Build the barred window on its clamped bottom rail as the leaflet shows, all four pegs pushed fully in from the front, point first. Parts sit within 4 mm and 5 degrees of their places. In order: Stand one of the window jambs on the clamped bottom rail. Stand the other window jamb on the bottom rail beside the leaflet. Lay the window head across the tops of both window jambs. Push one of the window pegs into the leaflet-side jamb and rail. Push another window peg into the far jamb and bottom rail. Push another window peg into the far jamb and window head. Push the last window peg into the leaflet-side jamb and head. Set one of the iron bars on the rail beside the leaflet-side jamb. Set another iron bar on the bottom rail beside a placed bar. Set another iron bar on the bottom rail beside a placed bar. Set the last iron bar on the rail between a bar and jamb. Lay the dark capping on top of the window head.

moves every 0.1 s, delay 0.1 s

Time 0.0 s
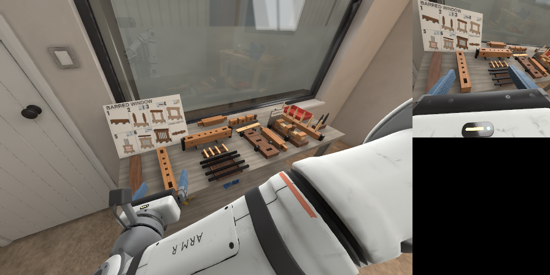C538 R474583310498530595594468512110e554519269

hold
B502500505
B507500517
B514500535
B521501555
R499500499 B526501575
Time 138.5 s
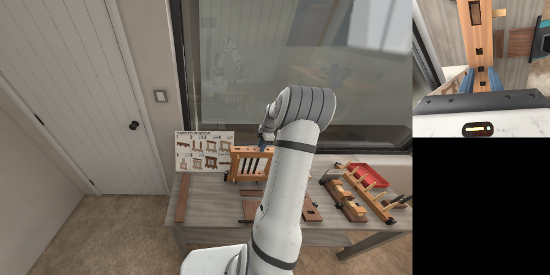C538 R578639400496600499497499400028e555536322

R497477490500500498500
R492484474500500495500
R486500458500500492500
R483512449500500491500
R482515449500499490500
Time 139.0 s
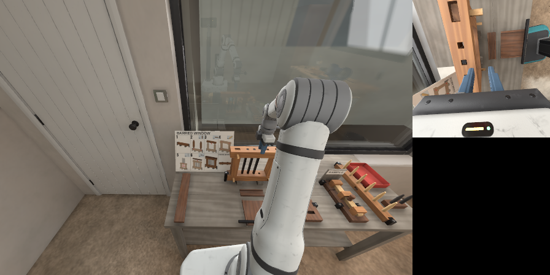C538 R574635388504600499497499400028e551529312

R481519451500499489500
R479524455499500489500
R478529459499500488500
R477534464499500487500
R476537467500500487500
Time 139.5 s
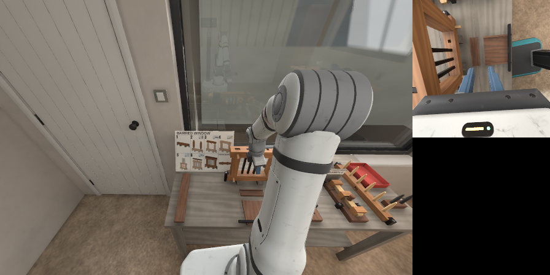C538 R564646364524597499498499400028e542523299

R476540470500500487500
R476541472500500487500
R476541473500500487500
R475540473500500487500
R475540472499500487500
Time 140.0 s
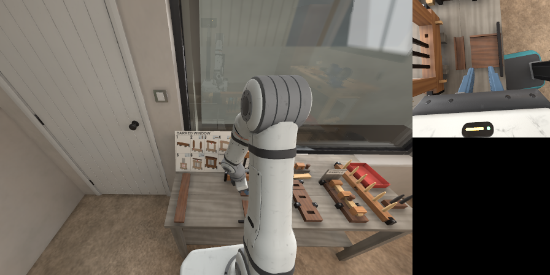C538 R553666349547588499499500400028e532527310

R475541472500500487500
R476541472500501487500
R478542472500501487500
R483542475500501488500
R496543482500501492500
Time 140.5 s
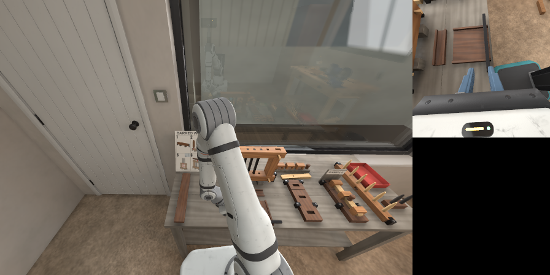C538 R541687334567574499499500400028e507547331

R508540490500502496500
R510526496
R504510499
hold
hold
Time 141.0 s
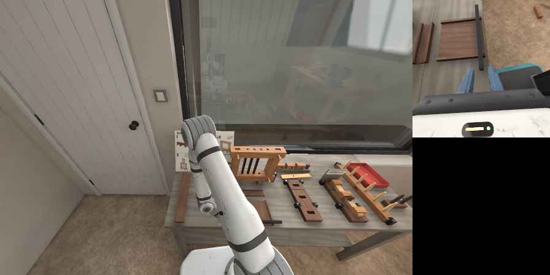C538 R543700331572570498497500400028e496566342

hold
hold
R506511500500499500500
R512523500
R514525500
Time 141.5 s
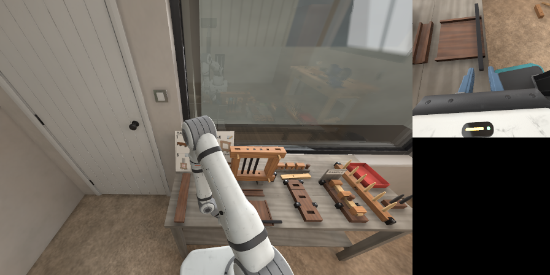C538 R545703331571570499498500400028e497568344

R510518501
R505508500
hold
R500500500
R500500499500500500481
hold
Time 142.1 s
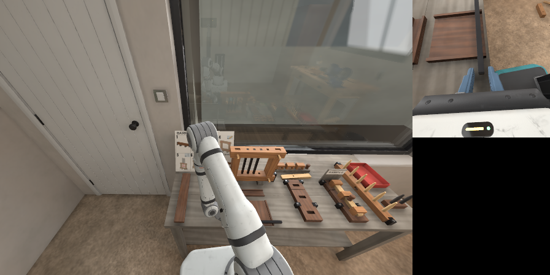C538 R548709331571570499498500400028e499576350

hold
hold
hold
hold
R500500500500500500496
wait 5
R502486502500501500500
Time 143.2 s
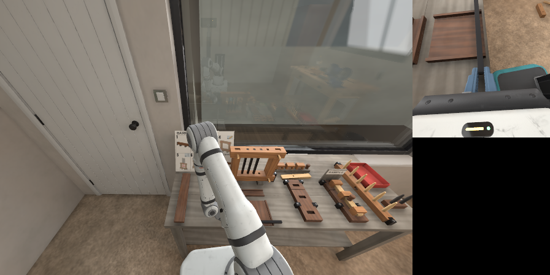C538 R548709331571570499498500400012e499577350

R505471506500503500500
R510460512500507500500
R514459518500510499500
R518458519500511499500
R522458517500511498500
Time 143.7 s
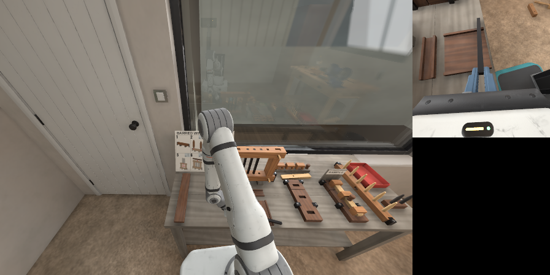C538 R552694336570571491487500401012e509561344

R526459512500510498500
R529460509500510499500
R531463505501509502500
R532465502503507506500
R531469498504505511500
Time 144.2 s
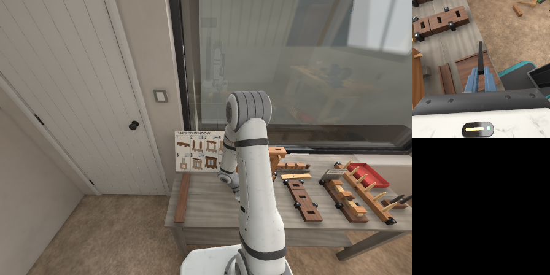C538 R566675341565573479469500405012e528542332

R529473495505504514500
R529477492506502516500
R529478490506500516500
R530479488506498516500
R528478490505497514500
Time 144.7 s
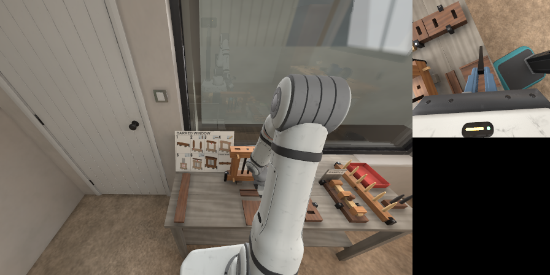C538 R580662338540590485465500406012e546527308

R519468504504496511500
R509455520502495507500
R502448530501494505500
R501448531501493505500
R502449530501493506500
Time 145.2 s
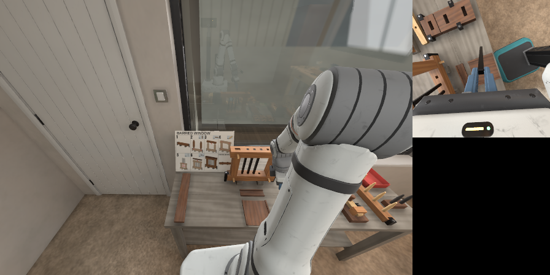C538 R587643345524597492472499404012e547520290

R502448530501494506500
R501448530501494506500
R501448530502494505500
R502449529502494505500
R502449529501495506500
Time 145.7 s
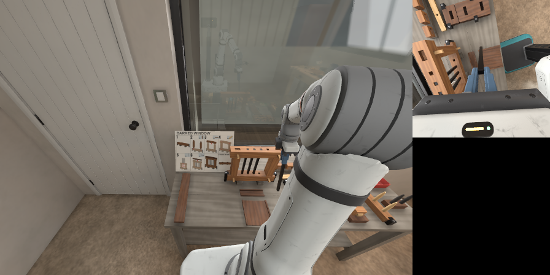C538 R587617360513599496484498401012e545519285

R502449530501495506500
R502449531502494506500
R501449530502494506500
R501450530501495506500
R502458535501495505500
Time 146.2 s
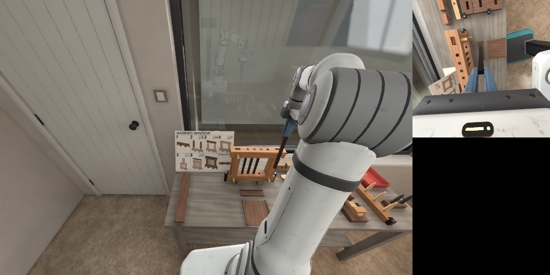C538 R588591376502600498494499400012e548521291

R501469541501496504500
R501485546
R501497545
R500502529
R500501511501500500500
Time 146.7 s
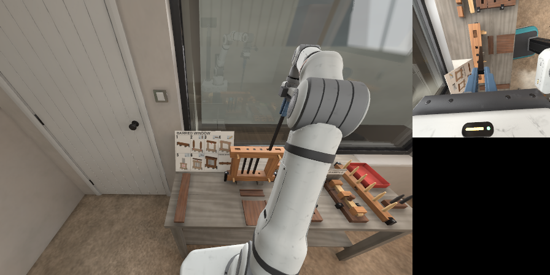C538 R588581397497600499498499400012e555529309

hold
hold
hold
hold
R500499500
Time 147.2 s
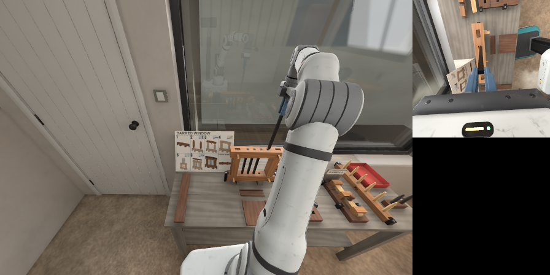C538 R588581398497600499498499400012e555530311

R500500502
R500502504
R500502504
R501502503
R501502502
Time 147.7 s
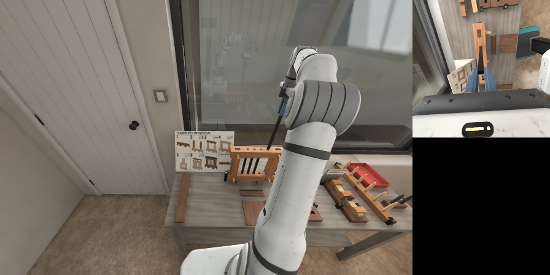C538 R588582399497600499498499400012e556531312

R500503501
R500504500500500501500
R500504499
R500504500
R499503500
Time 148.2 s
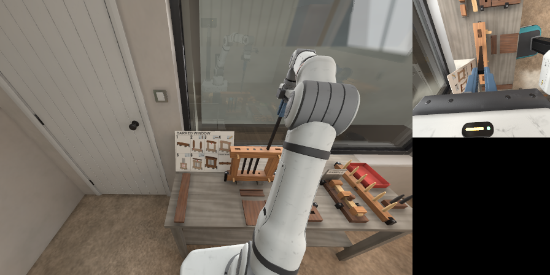C538 R588585400496600499498499400012e556531313

hold
hold
hold
hold
R499510500500500499500
R498523500
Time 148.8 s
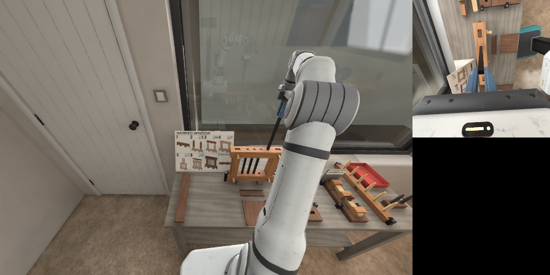C538 R588586400496600499498499400012e556531313

R498537500499500499500
R499544500
R499549500
R499550500
R499551500500500500500
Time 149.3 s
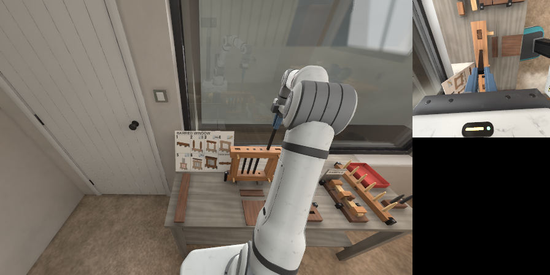C538 R587604400498600499498499400012e556531314

R500551500
R500551500
R500548500
R500537500
R500524500
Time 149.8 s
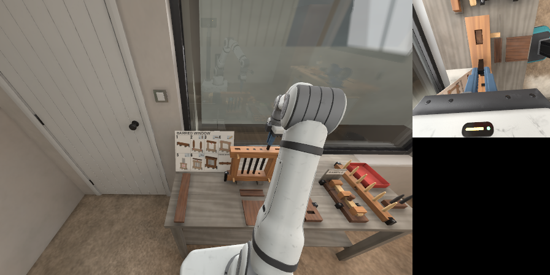C538 R587631400498600499498499400012e558535320

R500514500
R500509500
R500505500
hold
hold
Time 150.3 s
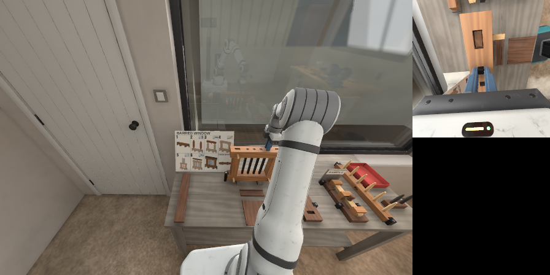C538 R587639400498600499498499400012e559538323

R499499500500500500516
hold
hold
hold
hold
hold
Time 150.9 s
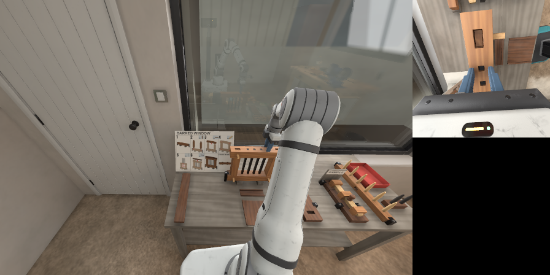C538 R587639400498600499498499400028e559538323

R500498499500500500540
R498487497500499500540
R493477494501497499539
R479481484503492497500
R464493473504487496500
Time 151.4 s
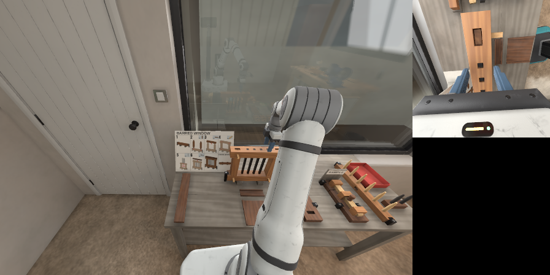C538 R586635399498600499499499400055e557535320

R455502467505484495500
R454505467505484495500
R453507470505483495500
R452509474505483495500
R450512479506482494500
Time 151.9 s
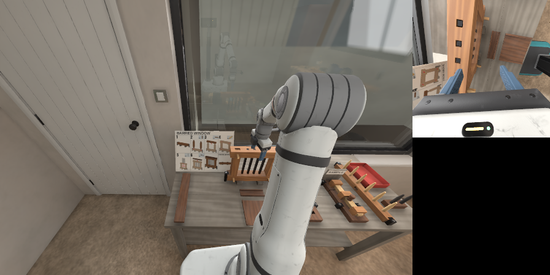C538 R565635384506599508526507404076e545524303

R450515483506482494500
R449518488506482495500
R449519492505482495500
R449521495505482495500
R448521496506482495500
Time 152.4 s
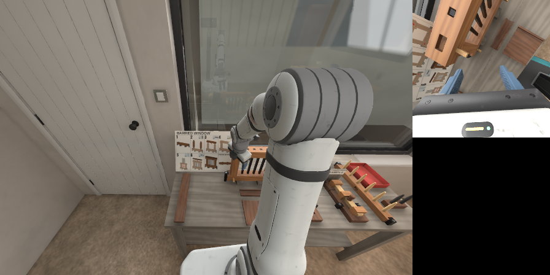C538 R540642376512597522555512418076e536521295

R448521496506482495500
R448521496506482495500
R448522496506482495500
R448522496505481495500
R448522495505481495500
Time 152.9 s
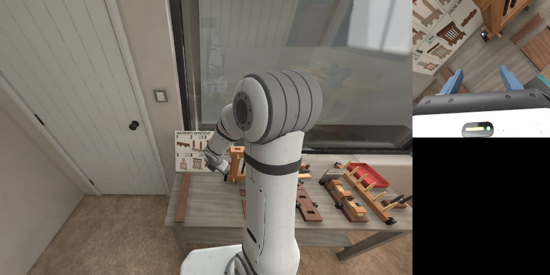C538 R514653373513593536579512440076e525524300

R449521495506482495500
R448521495506482495500
R448520496506482495500
R448520497506482495500
R448521496506482495500
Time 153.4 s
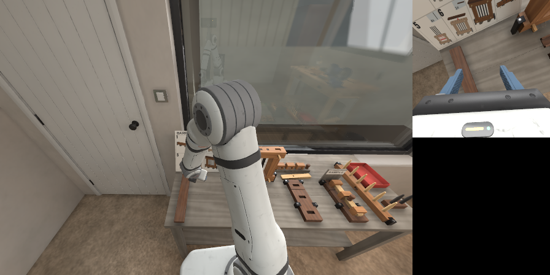C538 R488664371508587548595508470076e509530307

R450524497506483495500
R455528499505485495500
R473535504503490497500
R490538507502496499500
R501527506
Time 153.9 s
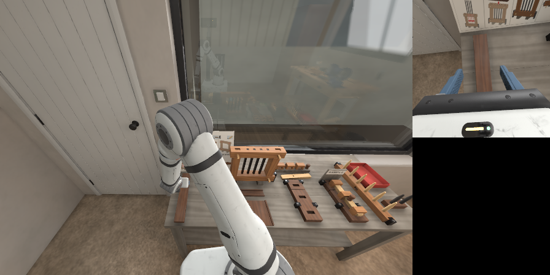C538 R466678370502582557600500497076e490542313

R501510503
hold
hold
hold
hold
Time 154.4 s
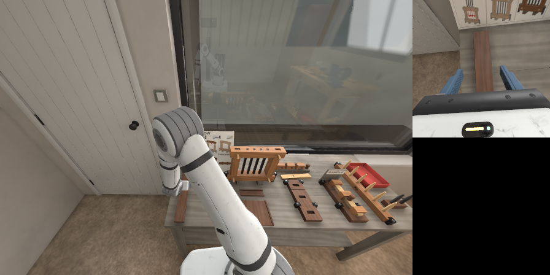C538 R466685372501582557600501497076e486548318

R502517506
R503534511499501500500
R502543511
R500538506500500500500
R501533501
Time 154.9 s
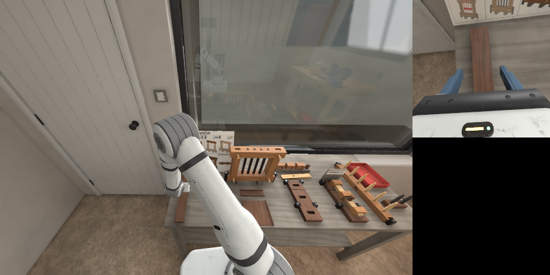C538 R467696374502583556600501496076e482556324

R500530500
R500523501
R500516500
R500508499
hold
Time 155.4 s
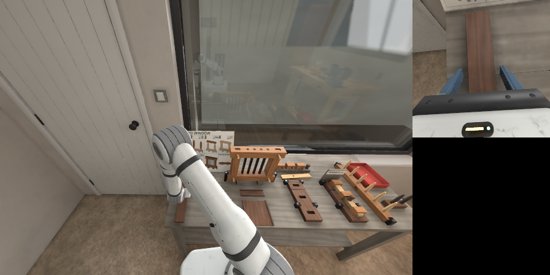C538 R467709375501582557600501497076e477569331

hold
R500499500500500500467
hold
hold
hold
hold
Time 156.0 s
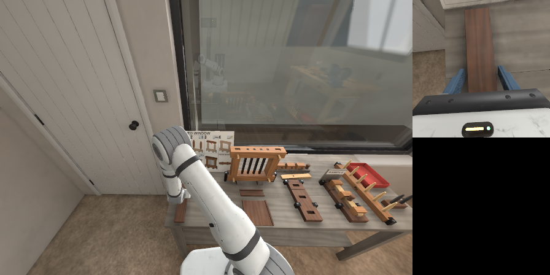C538 R466710375501582557600501497063e477569331

hold
hold
hold
R502477502500501500500
R506454505500503499500
R518445512501507499500
